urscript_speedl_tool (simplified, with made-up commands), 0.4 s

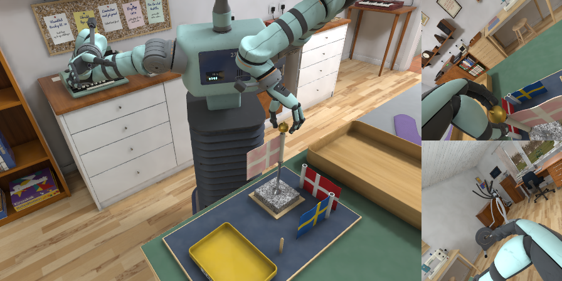R -295 240 653, 76 9 -65, -65 11 -75, 81, tips 13 -10 103, 18 89 104, 3 90 105. L 167 406 626, 0 100 0, -86 0 52, 31, tips 13 -18 104, 20 -62 105, 5 -61 105. Base. Camera 689, -4 57 82, 100 6 0

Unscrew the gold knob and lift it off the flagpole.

right: speedl(in_tool([0.000, -0.001, 0.000, 0.00, 0.00, 0.00]), a=5)
right: rq_move(0)
right: set_thumb([0.000, 0.000, 0.000])
right: set_index([0.000, 0.000, 0.000])
right: set_middle([0.000, 0.000, 0.000])
left: speedl(in_tool([0.001, -0.001, 0.002, -0.02, -0.02, 2.02]), a=5)
left: rq_move(156)
left: set_thumb([0.000, 0.000, 0.000])
left: set_index([0.000, 0.000, 0.000])
left: set_middle([0.000, 0.000, 0.000])
set_base([0.000, 0.000, 0.000])
